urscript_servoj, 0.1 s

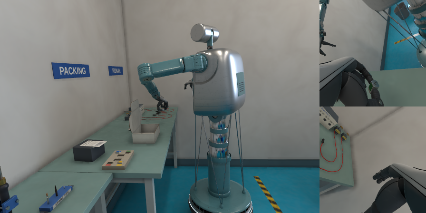R joints 76 86 -89 121 17 -61 68, 480 -481 220, 23 -39 -89, 94 -17 31, 96, tips 15 -12 123, 21 106 124, 4 106 125. L joints 89 46 -110 107 105 -35 -64, 414 114 117, 20 -5 -98, 27 96 0, 7, tips 18 -31 107, 18 -61 108, 7 -44 67. Torso joints 343. Base. Camera -475 1332 421, 59 -79 -17, -81 -59 -6
servoj([1.3203, 1.5000, -1.5473, 2.1165, 0.3005, -1.0727, 1.1914]) # right
rq_move(0) # right
set_thumb([0.015, -0.012, 0.123]) # right
set_index([0.021, 0.106, 0.124]) # right
set_middle([0.004, 0.106, 0.125]) # right
servoj([1.5492, 0.8041, -1.9272, 1.8672, 1.8384, -0.6100, -1.1169]) # left
rq_move(238) # left
set_thumb([0.018, -0.031, 0.107]) # left
set_index([0.018, -0.061, 0.108]) # left
set_middle([0.007, -0.044, 0.067]) # left
set_torso([0.343])
set_base([0.000, 0.000, 0.0000])

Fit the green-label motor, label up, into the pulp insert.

servoj([1.3237, 1.5008, -1.5445, 2.1228, 0.3032, -1.0801, 1.1883]) # right
servoj([1.5605, 0.8051, -1.9390, 1.8688, 1.8504, -0.6035, -1.1245]) # left
rq_move(245) # left
set_thumb([0.018, -0.032, 0.105]) # left
set_index([0.019, -0.057, 0.107]) # left
set_torso([0.341])
set_base([-0.001, 0.028, 0.0766])
